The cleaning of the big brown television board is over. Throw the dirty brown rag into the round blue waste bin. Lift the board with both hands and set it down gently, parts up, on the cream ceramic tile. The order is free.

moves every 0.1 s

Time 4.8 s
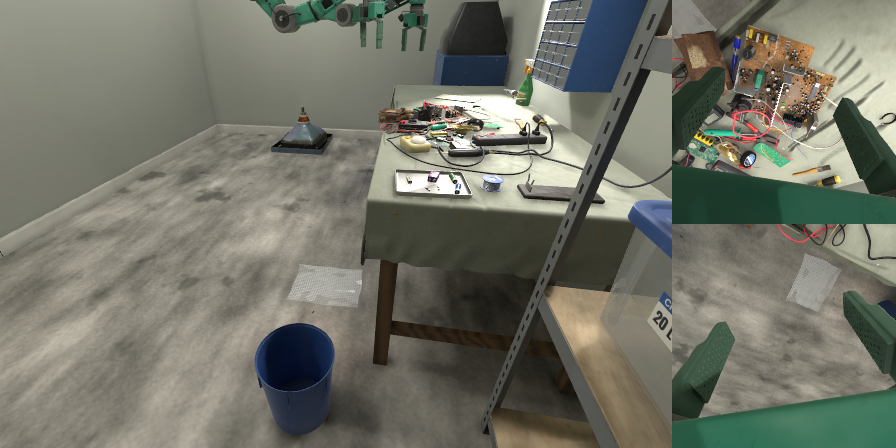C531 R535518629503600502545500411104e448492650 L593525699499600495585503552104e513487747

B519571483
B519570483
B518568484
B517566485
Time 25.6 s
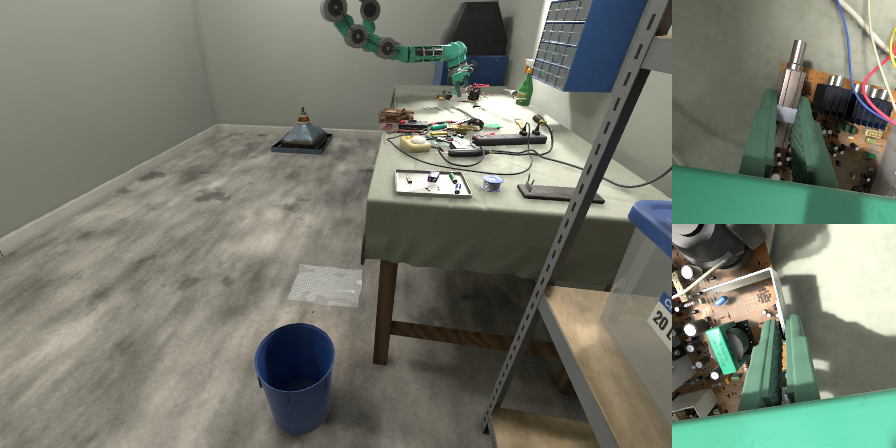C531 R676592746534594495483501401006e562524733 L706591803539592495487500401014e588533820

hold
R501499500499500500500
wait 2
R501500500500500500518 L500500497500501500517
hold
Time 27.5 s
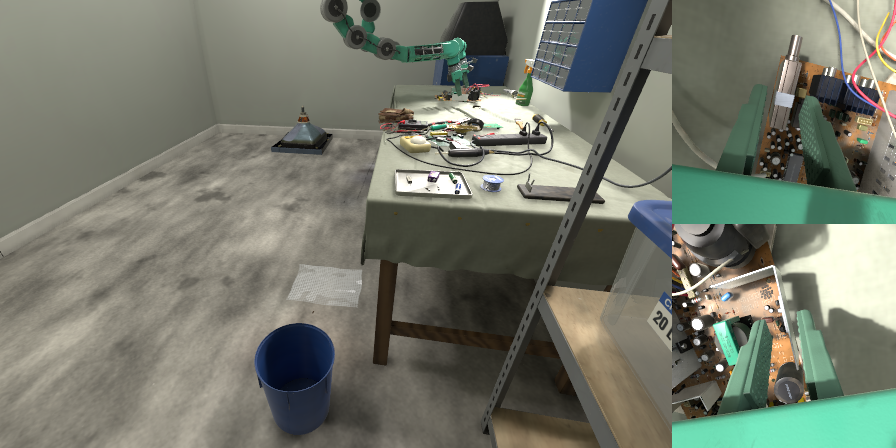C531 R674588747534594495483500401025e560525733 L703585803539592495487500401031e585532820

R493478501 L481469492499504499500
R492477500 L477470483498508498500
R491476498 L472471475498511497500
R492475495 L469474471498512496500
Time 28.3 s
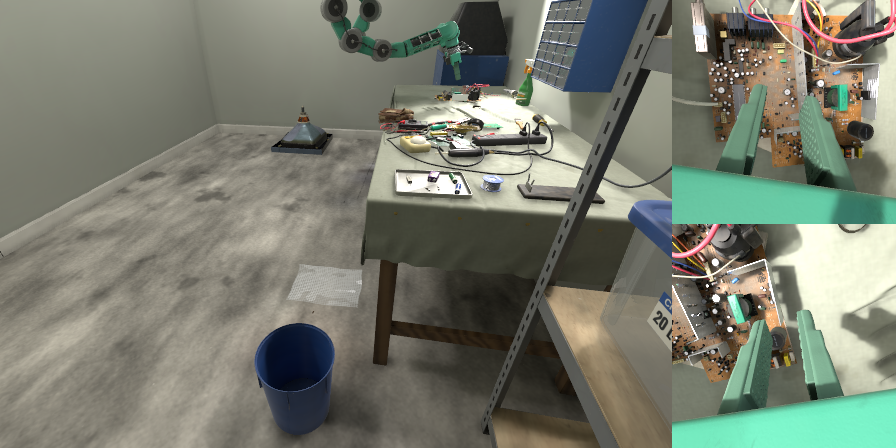C531 R667566742532594495484500401025e555526730 L679565782544587478458498409031e563535822

R487481477 L463499462498513496500
R485487474500500502540 L463499462498513496500
R484494471500500502540 L462500461497513496500
R485498472500500502540 L464500462497513496500
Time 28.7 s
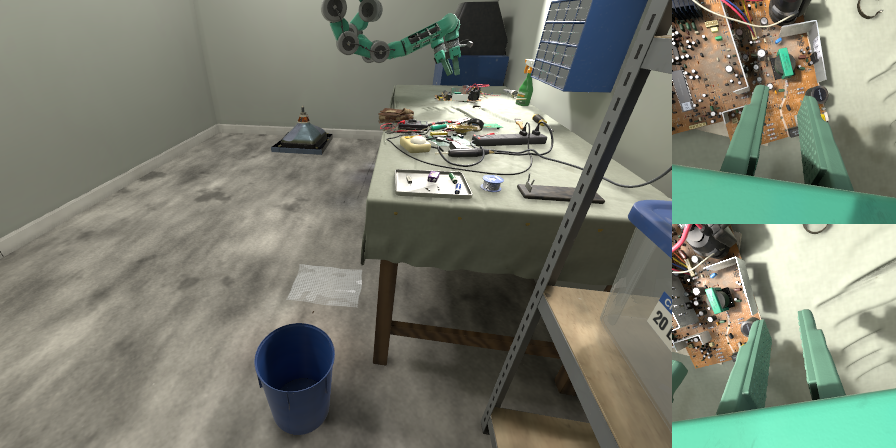C531 R661560731531595495484500401029e552528726 L663564766544583467442498419028e552537825

R487500475500500501540 L465500465497513496500
R490500480500499501540 L468499469498511496500
R493501485500500501540 L476500476498508497500
R495500490500500501540 L484499483498506498500
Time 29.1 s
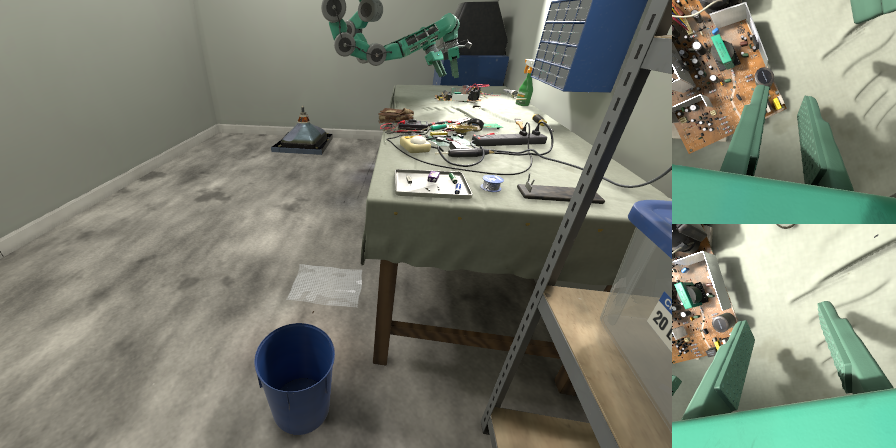C531 R656560723529596496485500401059e549531722 L650564754543580458431500428028e545538829

R498499495500500500540 L493500492
L498500498500501500500
hold
hold
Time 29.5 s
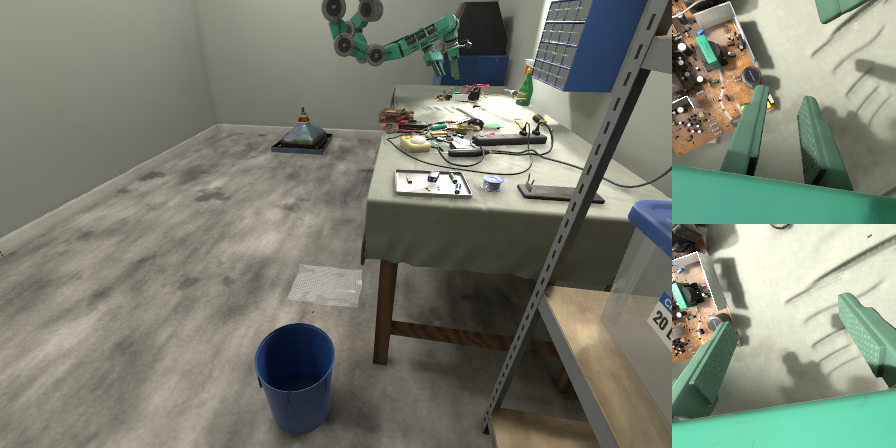C531 R656560721529596496484500401100e548531722 L647564751543579456428500431028e544538829

hold
hold
B498497497
B494490489
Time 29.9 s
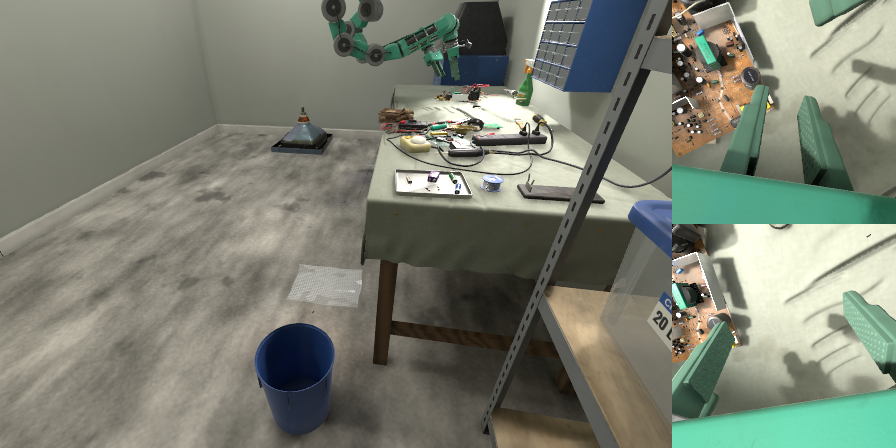C531 R655560721529596496484500401104e547531722 L647564750543579456428500431028e544538829

B487479478
B480468466
R496501497 B473459456
B468453448
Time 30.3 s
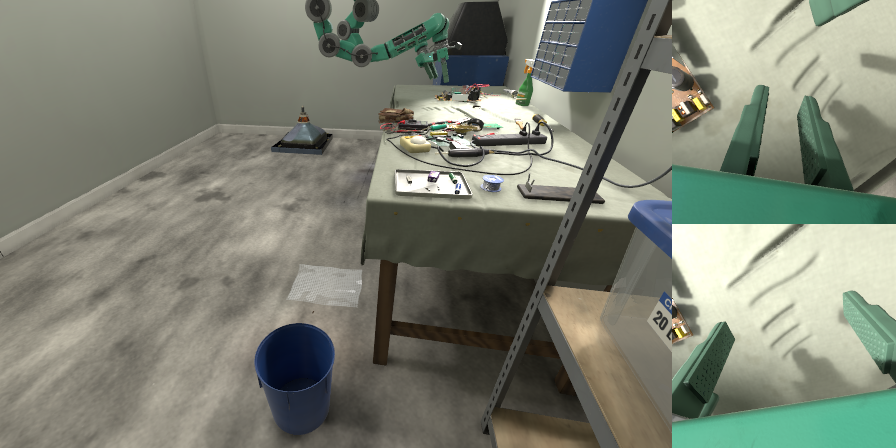C531 R633560697528596492473500404104e530531712 L629564728537579451420500440028e536538820

B465449444
B464448442
B464448442
B467451446
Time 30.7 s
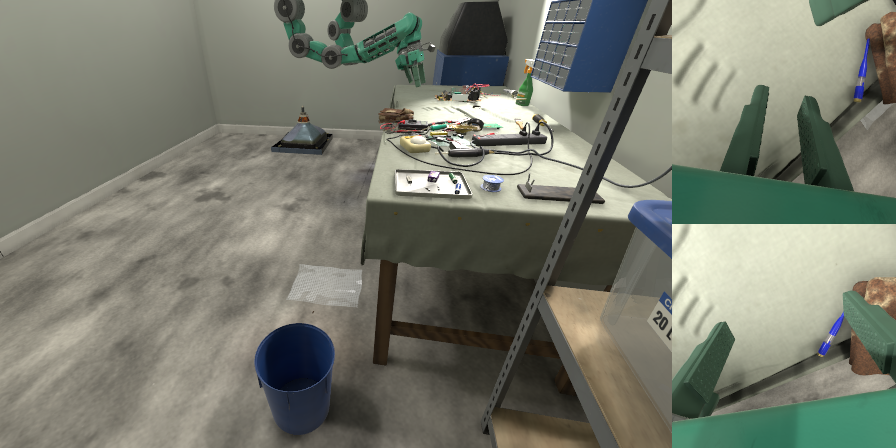C531 R599560670527596488459500409104e495531700 L599564701529579446412500452028e520538804

B471456452
B476464460
B482473470
B489483481
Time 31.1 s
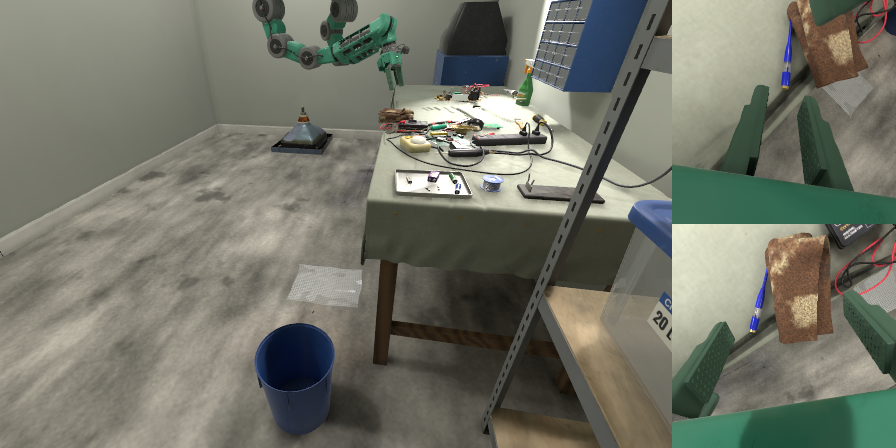C531 R566560652525596485447500415104e469531695 L570564682522579443407500464028e507538795

B496493492
hold
hold
hold
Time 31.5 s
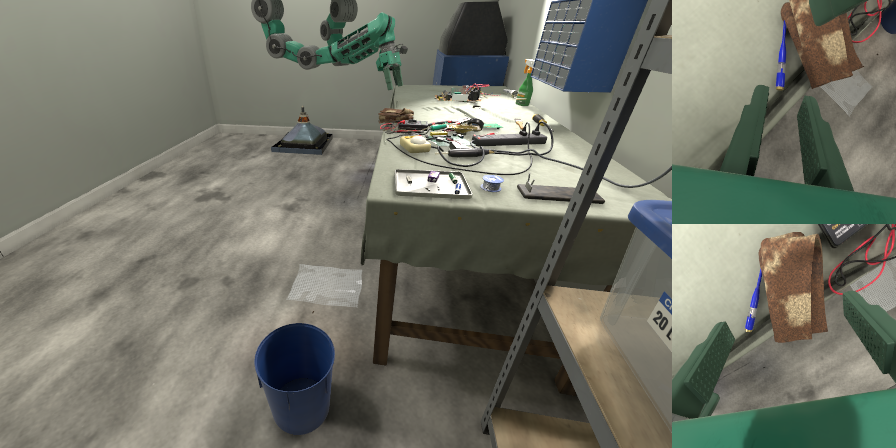C531 R566559651525596485447500415104e467531694 L570564682522579442406500465028e505538795

hold
hold
hold
R501501500 L501501500
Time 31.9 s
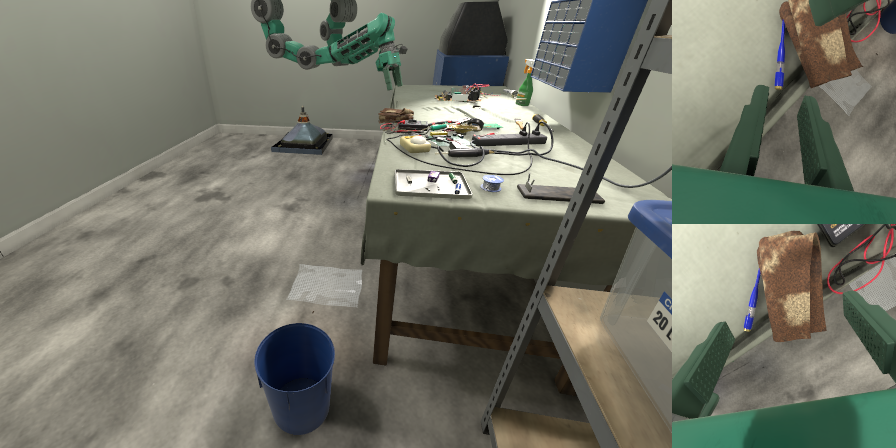C531 R565560651525596485447500415104e467531694 L569564682522579442406500465028e505538795

R500509500 L501509496
R499518499 L502519492
R499531499 L504531487500499500500
R501540498 L506541483
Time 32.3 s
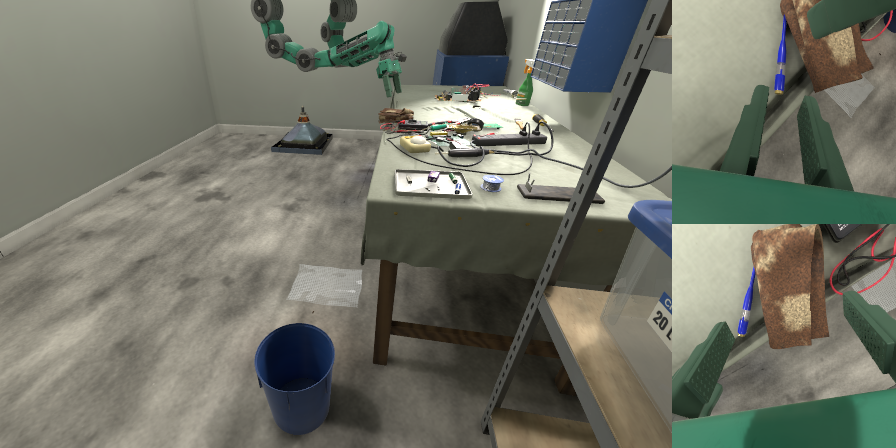C531 R565570651525596485447500415104e465533695 L571574677522579443407500464028e506540793

R503545497 L507547481500499500500
R506541495 L507546481
R507534495 L507537484499499500500
R506526496 L506527487
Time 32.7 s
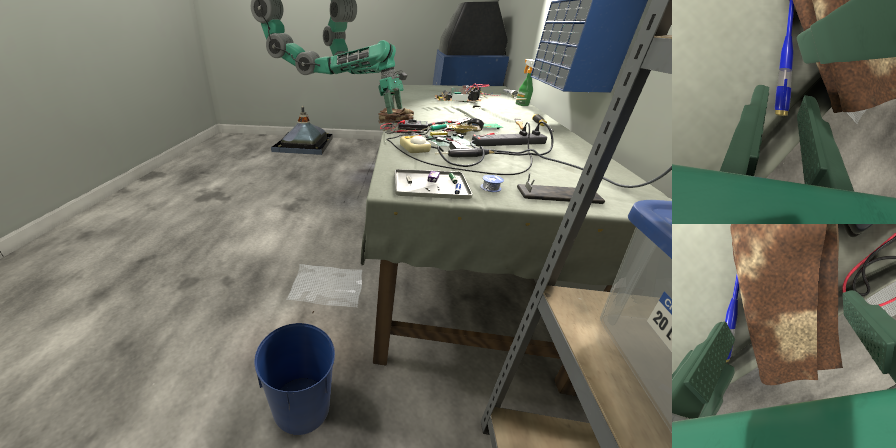C531 R567586649525596485447500415104e465537695 L574591670522579443407500463028e510543787

R505519497 L504518490
R504515498 L503513492
R502509499
L500502499
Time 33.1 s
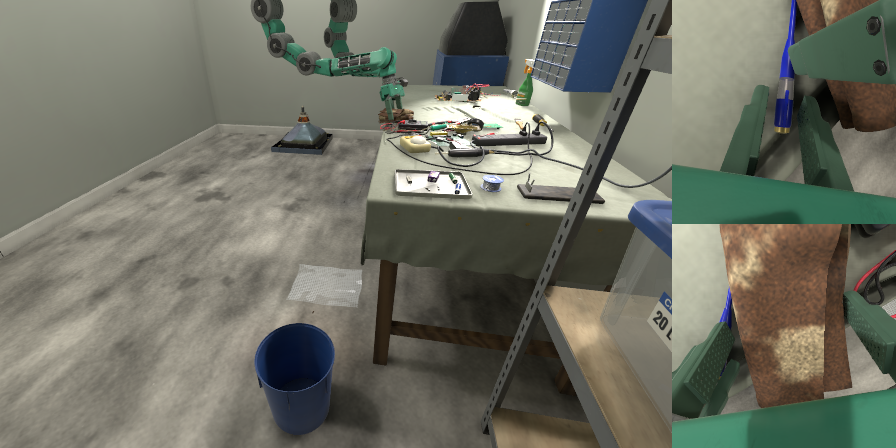C531 R569591648525596485447500415104e466537694 L575596667522579443407500463028e512545785

hold
R500500500500501500460 L500500500500500500472
R500500499500501500460
R500500500500500500460
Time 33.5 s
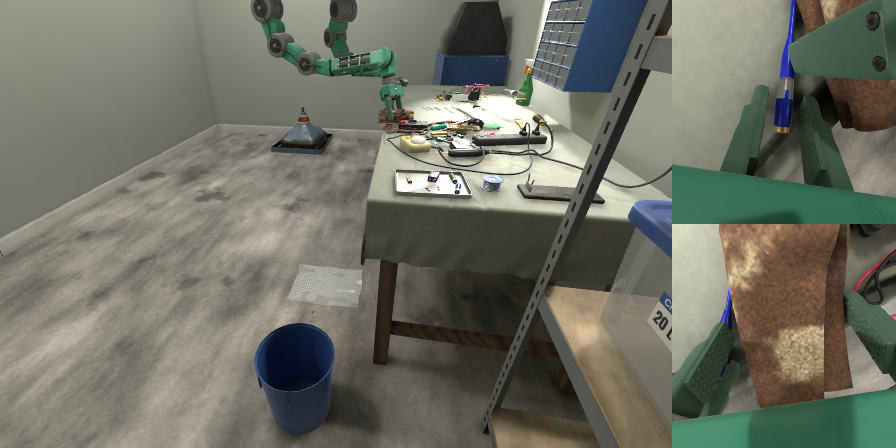C531 R569591648525596484446500416104e466537694 L575596667523579443407500463027e512545785

R500500500
hold
R500500500500500500460
R500500500500500500460
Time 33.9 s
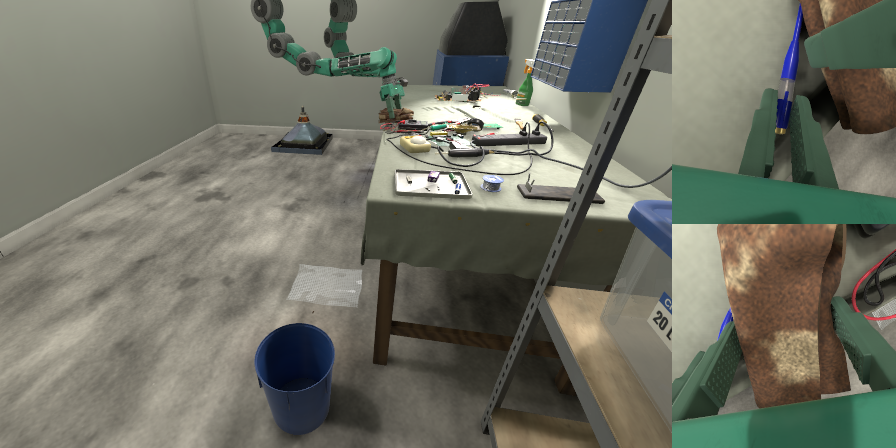C531 R569591648525596484446500416075e466537694 L575596667523579443407500463014e512545785

R500500500500500500490
R500500500500500500490
R500500500500500500490
R500500500500500500490
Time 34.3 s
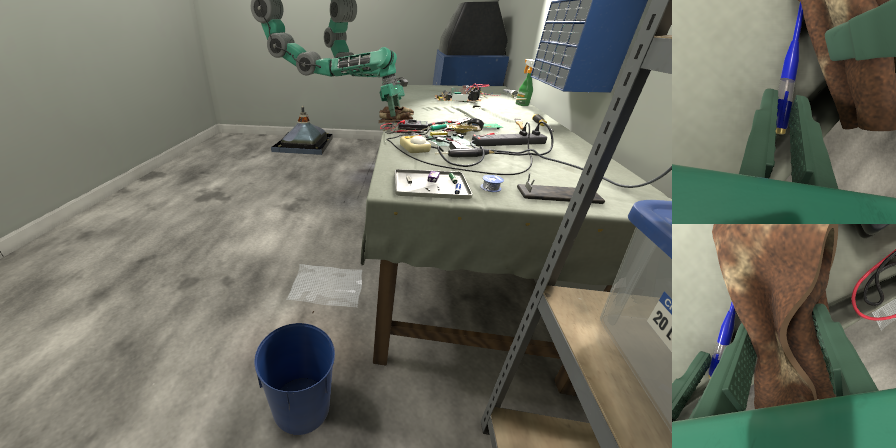C531 R569591648525596484446500416052e466537694 L575596667523579443407500463013e512545785

R500500500500500500490
R500500500500500500490
R500500500500500500490
R500500500500500500490
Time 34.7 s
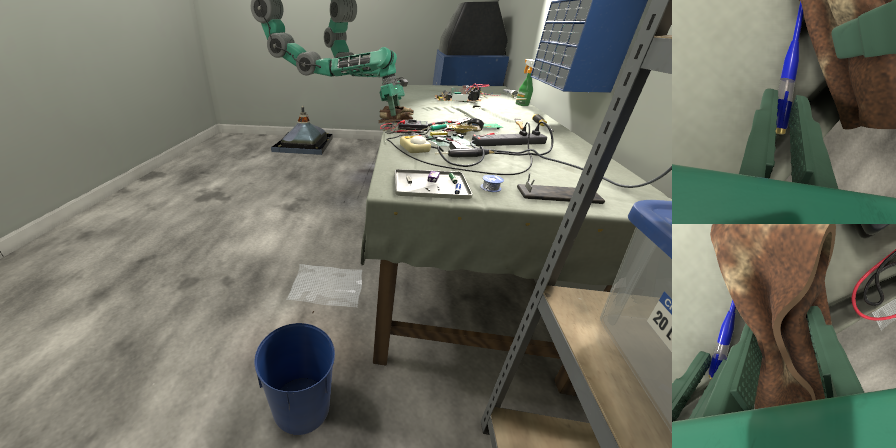C531 R569591648525596484446500416039e466537694 L575596667523579443407500463013e512545785

R500500500500500500490
R500500500500500500490
R500500500500500500490
R500500500500500500490
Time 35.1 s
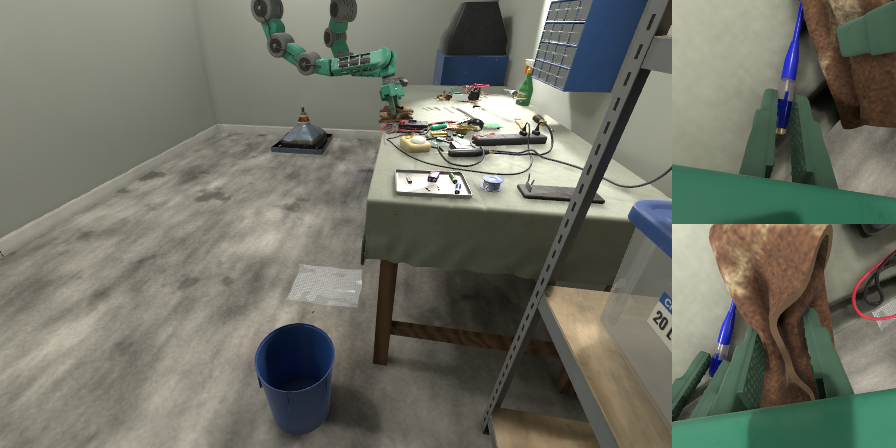C531 R569591648525596484446500416030e466537694 L575596667523579443407500463013e512545785

R500500500500500500490
R500500500500500500490
R500500500500500500490
R500500500500500500490
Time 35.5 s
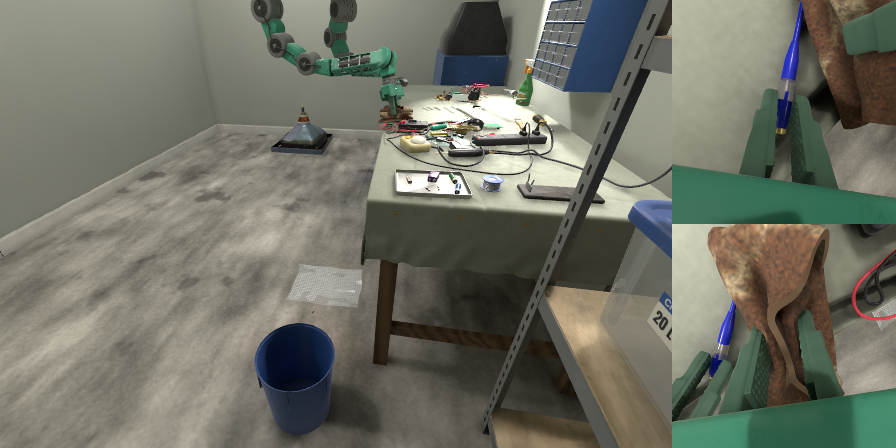C531 R569591648525596484446500416023e466537694 L575596667523579443407500463013e512545785

R500500500500500500490
R500500500500500500490
R500500500500500500490
R500500500500500500490
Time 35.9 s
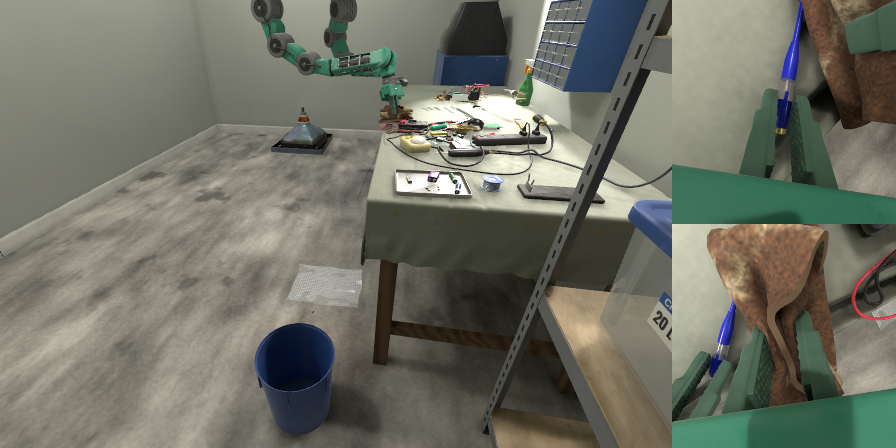C531 R569591648525596484446500416021e466537694 L575596667523579443407500463013e512545785

R500500500500500500490
R500501500500500500490
R500501500500500500490 L500501500
R500502500500500500490
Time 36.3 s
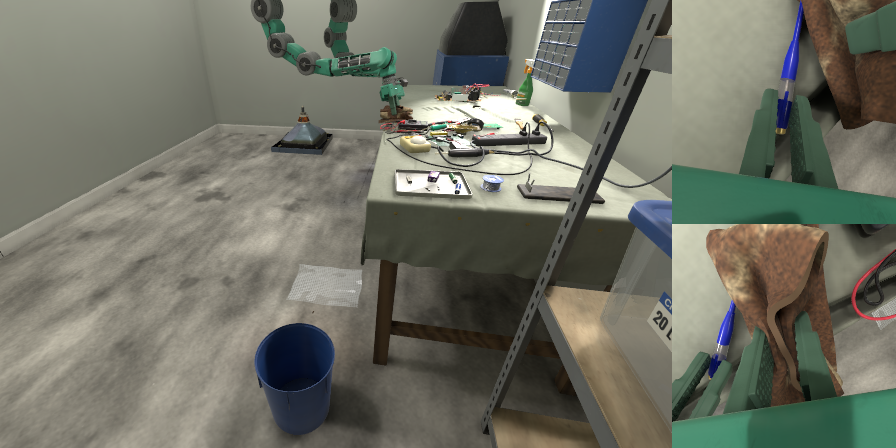C531 R569592648525596484446500416019e466537694 L575596667523579443407500463013e512545785

R501503499500500500490 L500501499
R501504499500500500490 L500502499
R501504499
R501504500
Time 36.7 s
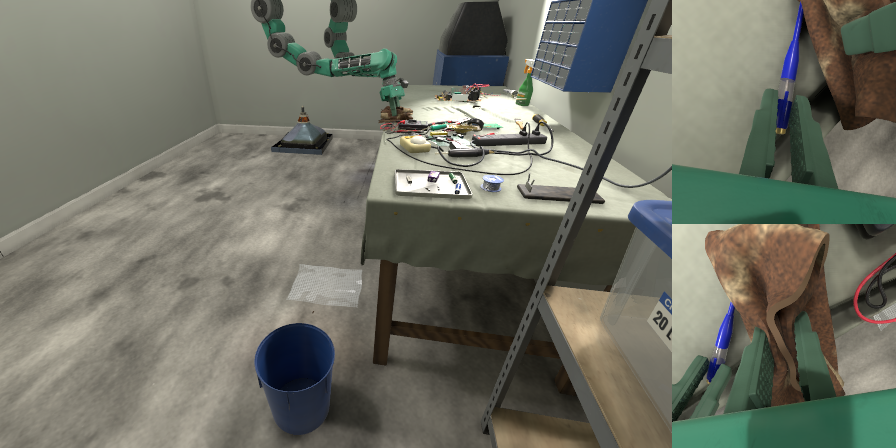C531 R569593648525596484446500416019e466537694 L575596667523579443407500463013e512545784

R501505500
R501505499
R501505499
R500505500
